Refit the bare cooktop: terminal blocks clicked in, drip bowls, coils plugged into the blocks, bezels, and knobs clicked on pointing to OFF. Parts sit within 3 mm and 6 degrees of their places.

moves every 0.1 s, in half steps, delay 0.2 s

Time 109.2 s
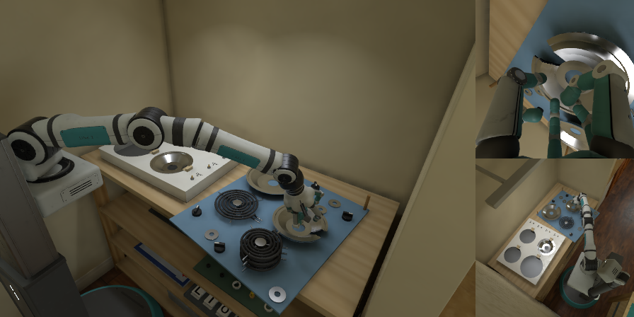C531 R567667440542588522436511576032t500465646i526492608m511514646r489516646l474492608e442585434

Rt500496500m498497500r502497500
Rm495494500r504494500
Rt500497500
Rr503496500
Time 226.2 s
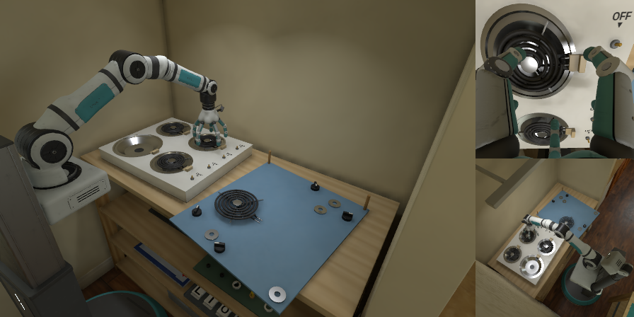C531 R473658566500600500500500400146t500419647i577475646m548566647r453565647l423475646e413557494

R540508384500478500500
R540508384498480499500
R540508384498480499500
R538508384500480500500
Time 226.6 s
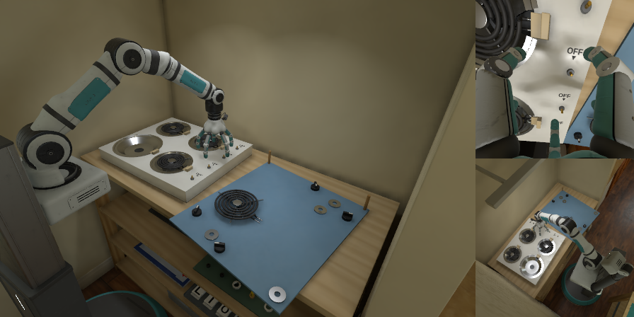C531 R482660540500600501516501401146t500419647i577475646m548566647r453565647l423475646e416546482

R538506382500480500500
R540508383498480499500
R540508384498480499500
R537508386500480500500
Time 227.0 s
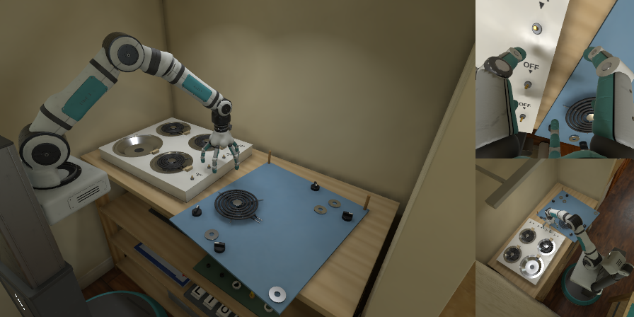C531 R490662515500600501531501405146t500419647i577475646m548566647r453565647l423475646e420541470

R538508384500480500500
R537510386498480499500
R535514392498480499500
R530518409498484499500
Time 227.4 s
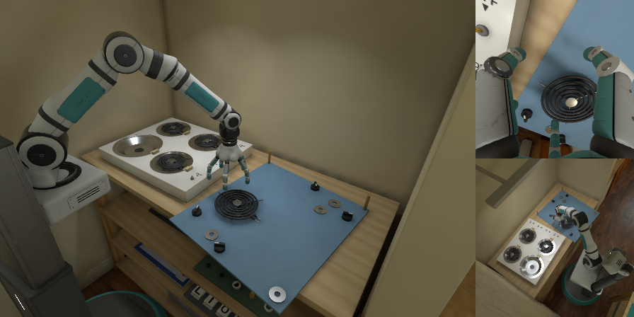C531 R499664490500600501545501411146t500419647i577475646m548566647r453565647l423475646e424539459

R522520429500488500500
R513520456500492500500
R506518479499496498500
R500510492499498498500
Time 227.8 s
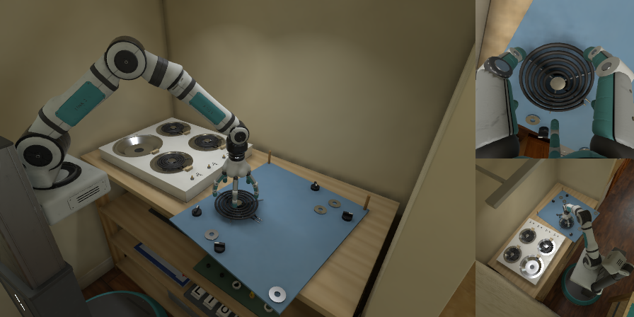C531 R505669472500600501555501417146t500419647i577475646m548566647r453565647l423475646e429541451

hold
R498498499500500500500
hold
hold
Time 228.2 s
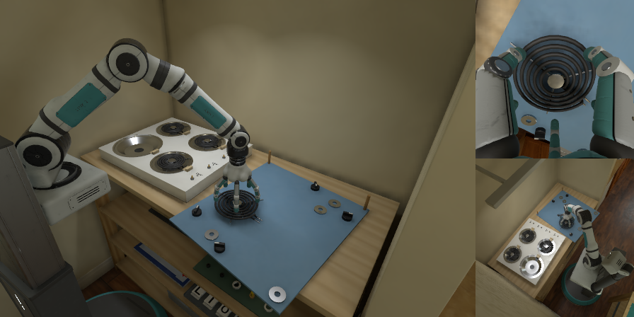C531 R506671470501600500557500418146t500419647i577475646m548566647r453565647l423475646e430542450

Rt500494498i506499498m503505498r496505498l494498498
Rt500482493i518495494m511515493r489515493l482494494
Rt500471486i529491487m517524487r482524487l472491487
Rt500473485i529491484m518525484r482525484l471491484
Rt500481487i519494487m512517487
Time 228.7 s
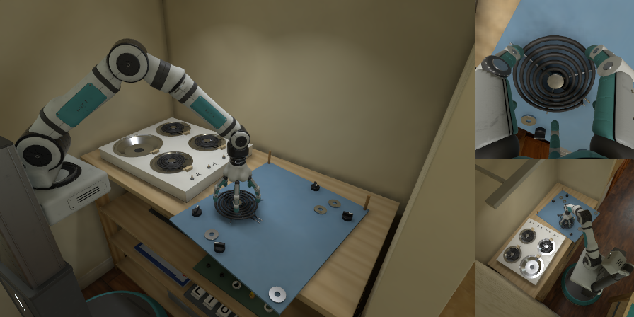C531 R506671470500600500557500418158t500412644i583473645m551571645r449571645l416473645e430542450

hold
Rr498503497
Ri502499498
Rt500502501i498500501m499499501r501499500l501500501
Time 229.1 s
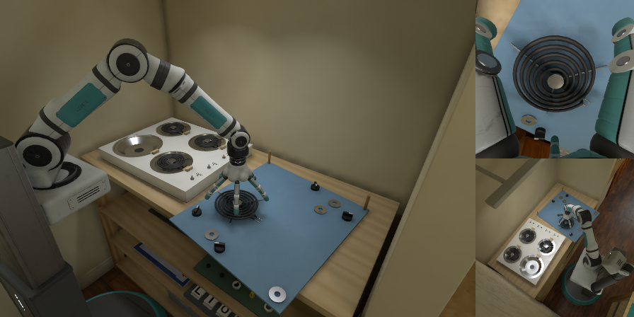C531 R506671470500600500557500418158t500384628i610464630m569595630r431595630l389464630e430542450

Rt500505504i494502503m497495504r503495503l505502503
Rt500509507m494492506r505492505l509503505
Rt500505504i495502503m497495503r503495503l510503506
Rt500505504i497501503m497496503r503496504l504501503
Rt500501500i498500501m500499500r501499501
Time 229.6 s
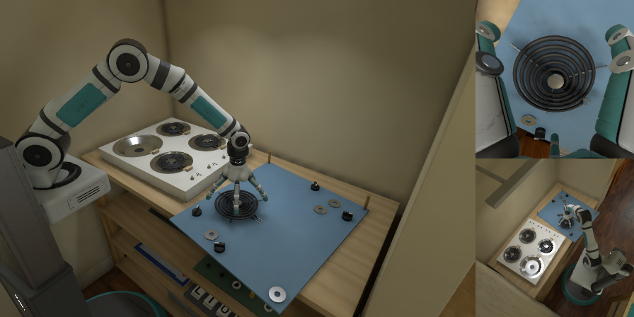C531 R506671470500600500557500418158t500389632i603467634m565590633r435589634l395466633e430542450

Rt500508505i487504507m493490507r508489507l511504506
Rt500500501i499500501m499499501r501499501l499500499
Rt500499500i501500500m499499501r501500501l502501501
Rt500499500i505499497r497504497l497499498
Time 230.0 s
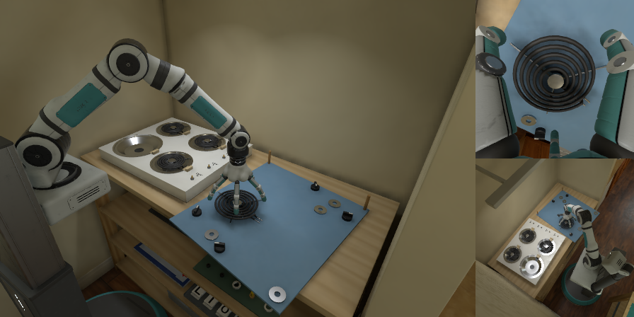C531 R506671470500600500557500418158t500395636i596469638m562584637r440582638l402468638e430542450

R496500499
R498508499r499501499
R499520502500502500500
R499534502
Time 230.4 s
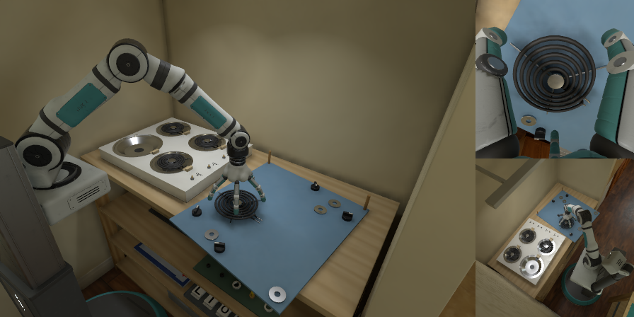C531 R506671470500600500557500418158t500394636i600468636m562585636r438585636l400468636e430542450

R500540500
R500536500
R500528500
R498518499
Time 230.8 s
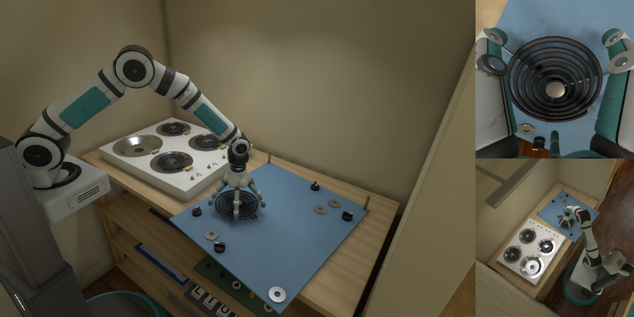C531 R506679470500600500556500417158t500394636i601468636m562585636r438586636l399468636e434546451

R496510499
R498504499
hold
hold
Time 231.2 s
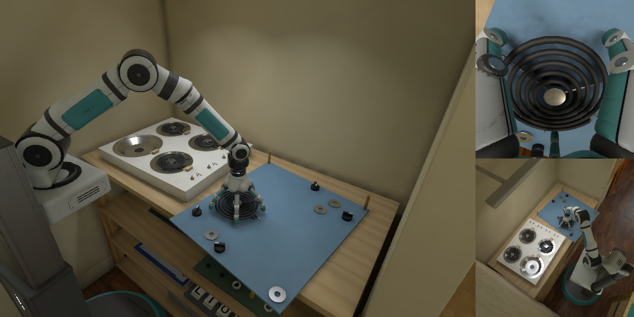C531 R506683470500600500556500417158t500394636i601468636m562585636r438586636l399468636e435549451

hold
hold
R496498499
R494498500
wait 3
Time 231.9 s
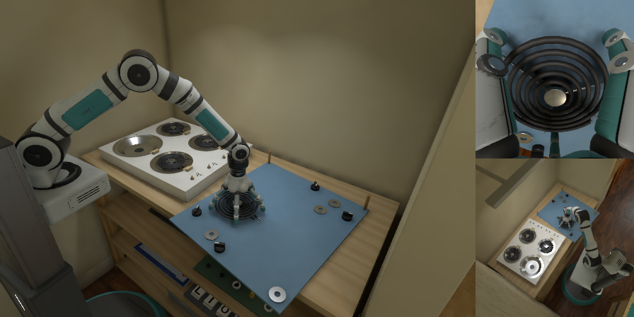C531 R506683471500600500556500417158t500394636i601468636m562585636r438586636l399468636e436549451

Rt500504503i498500502m498498502r502497503l503501502
Rt500505504i496501503m497496503r503496504l504501503
Rt500505504i496501503r503496504l504501503
Rt500505503i495501503m498497503r504495504l504501503
Rt500505503i496501503m501501499r504495504l504501503
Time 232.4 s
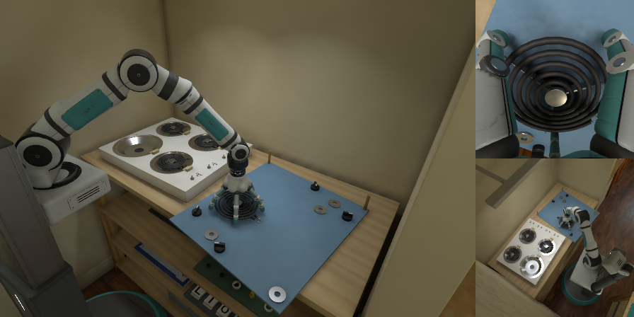C531 R506683471500600500556500417158t500397639i599468637m561584638r439584638l401468638e435549451

Rt500500499i501500500r501499501
Rt500499499l504501503
Rt500503501i494502503m497496503r505493504l504501502
Rt500510505i485505507m491488508r511485508l513504506
Rt500516507i475508510m485480510r516477510l523508508
Rt500517506i474508509m485480509r517476509l525508508
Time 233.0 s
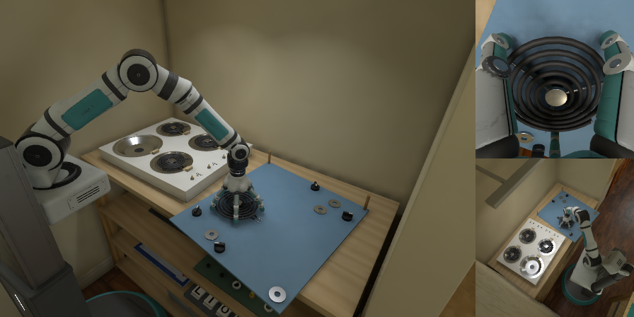C531 R506683471500600500556500417158t500400640i598468639m561584638r441582641l406469641e435549451

Rt500516506i475508509
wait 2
R498484499
R495464503
R487436511
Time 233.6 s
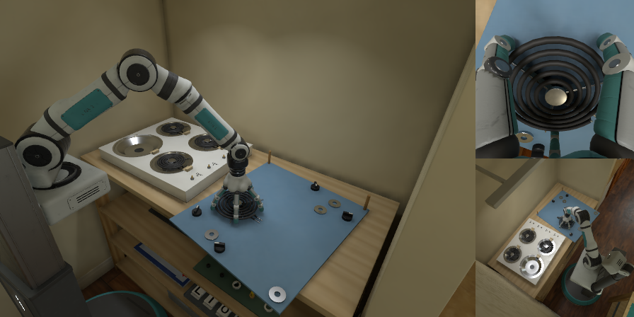C531 R506683471500600500556500417158t500402641i596469640m559581640r442580641l408470642e435549451

R469418522
R440424543500498500500
R417442564
R406464575499498502500m487482508
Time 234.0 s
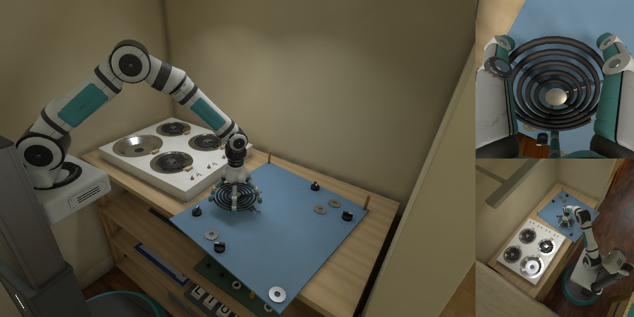C531 R503672473500600500556500417158t500402641i596469640m559581640r442579642l408470642e429541451

R401478578501496502500
R398486579501496502500
R398488579501496502500
R398488579
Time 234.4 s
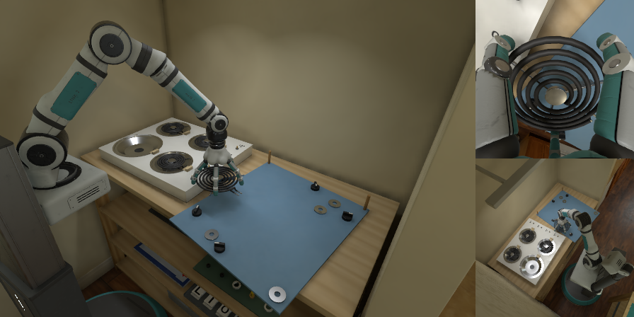C531 R484664489500600500558500418158t500402641i596469640m559581640r442579642l408470642e416531457

R401488578502496501500
R401490578
R400490579501496502500
R400488579
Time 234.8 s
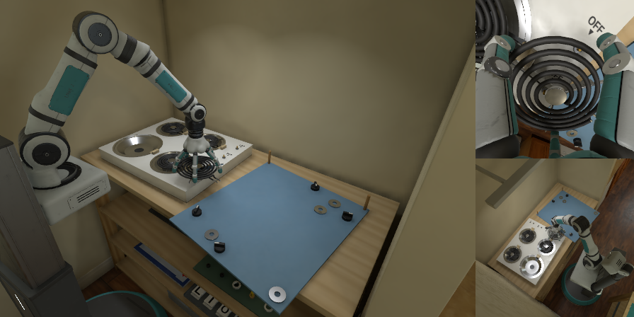C531 R462662506499600501560501420158t500402641i596469640m559581640r442579642l408470642e405526463

R401488578501496502500
R399488577503496503500m488483508l524509508
R401488578
R401488578501496502500
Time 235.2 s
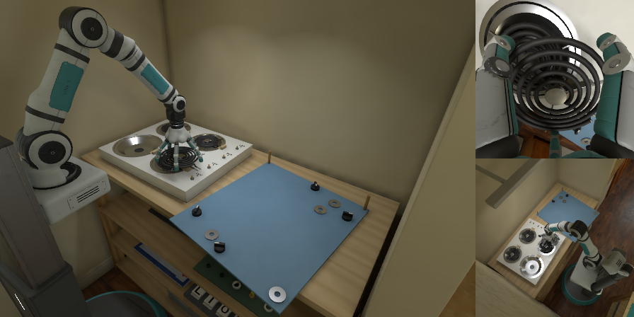C531 R440660524499600501562501422158t500402641i596469640m559581640r442579642l408470642e395524469

R401490578
R403490578502496501500
R403488578504496501500
R403488578503496503500
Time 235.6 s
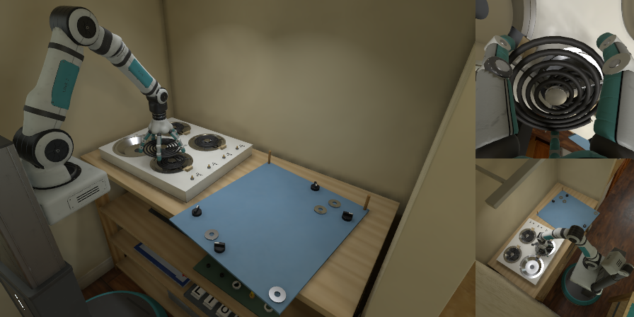C531 R418659542498600501564502423158t500402642i596469640m559581640r443579642l408470642e386525475

R403488578
R405492577501496502500
R408494573m488484508r516476509l525508508
R420500562501498502500
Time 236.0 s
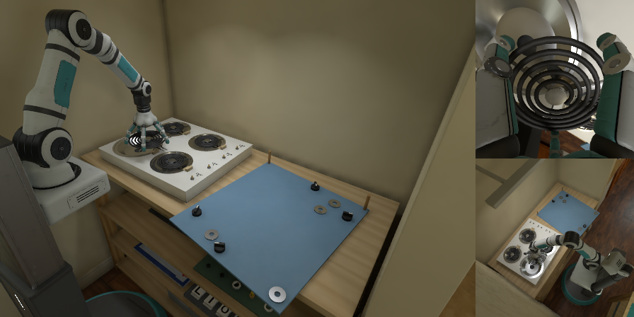C531 R396657559497600502566503425158t500402642i596469640m559581640r443579642l408470642e378528483

R436506548501498502500
R463512529
R484514512502498501500
R495506503
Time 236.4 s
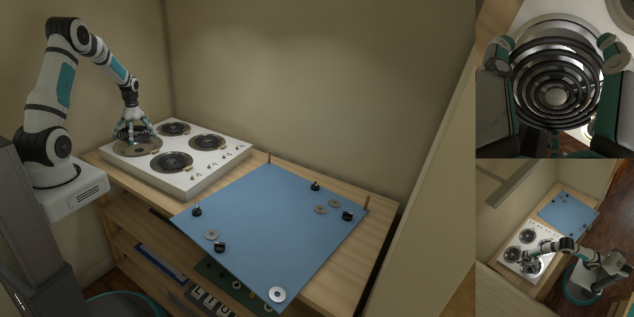C531 R378658574496600502567504426158t500402642i596469640m559581640r443579642l408470642e372534491

R499498498502500501500
hold
hold
R502496499
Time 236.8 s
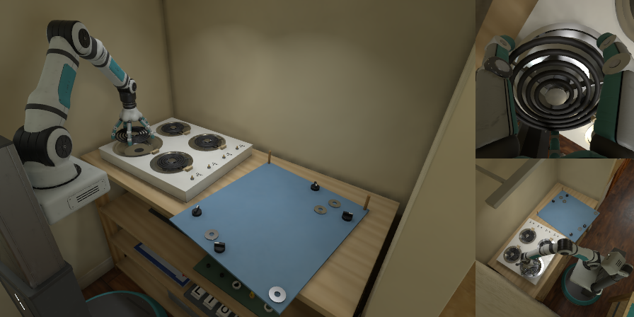C531 R375661576496600503568505427158t500402642i596469640m559581640r443579642l408470642e371535493

Ri475509509m488485507l526508508
hold
hold
hold
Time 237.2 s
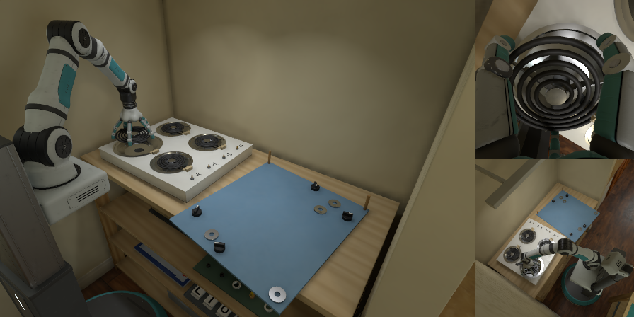C531 R376661576496600503568505426158t500402642i596469640m559581640r442579642l408470642e371535493

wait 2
R499512496
R500528494
R500536492
R502532494502498499500
R502522494
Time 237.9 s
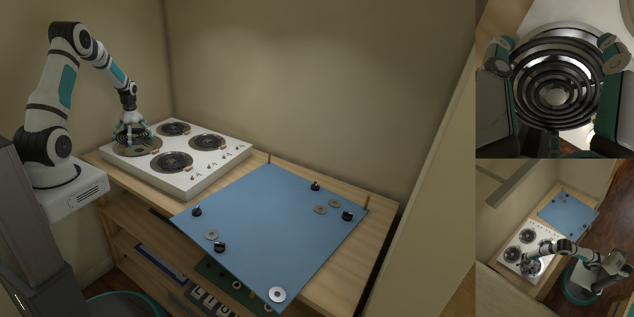C531 R375664576496600503568505426158t500402642i596469640m559581640r442579642l408470642e371537495

R501512496
R501504496
hold
Rt500515505i474508509m489485507l526509508
